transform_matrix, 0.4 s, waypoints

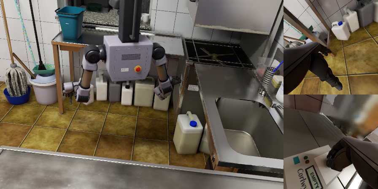R 334 -617 556, -19 -98 -9, 55 -19 81, 4, tips 14 36 124, 21 55 125, 5 55 124, -12 56 120, -29 51 109. L 474 357 377, 0 0 -100, -100 0 0, 96, tips 15 12 123, 26 -105 124, 5 -106 125, -16 -106 122, -40 -102 103. Base. Camera -1488 454 1690, 79 -31 -54, -31 -95 9
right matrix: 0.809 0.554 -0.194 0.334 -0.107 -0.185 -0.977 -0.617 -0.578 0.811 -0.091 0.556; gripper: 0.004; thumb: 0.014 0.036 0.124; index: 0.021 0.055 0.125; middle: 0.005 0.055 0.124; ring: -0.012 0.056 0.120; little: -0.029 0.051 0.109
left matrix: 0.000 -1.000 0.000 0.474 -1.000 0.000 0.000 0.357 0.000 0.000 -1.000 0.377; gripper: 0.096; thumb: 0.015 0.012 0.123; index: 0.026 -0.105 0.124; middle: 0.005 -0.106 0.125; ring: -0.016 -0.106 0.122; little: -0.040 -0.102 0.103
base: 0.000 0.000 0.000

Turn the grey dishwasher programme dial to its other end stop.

right matrix: 0.899 0.397 -0.183 0.337 -0.132 -0.152 -0.980 -0.617 -0.417 0.905 -0.084 0.556; gripper: 0.000; thumb: 0.020 0.063 0.112; index: 0.020 0.040 0.119; middle: 0.005 0.047 0.122; ring: -0.012 0.055 0.120
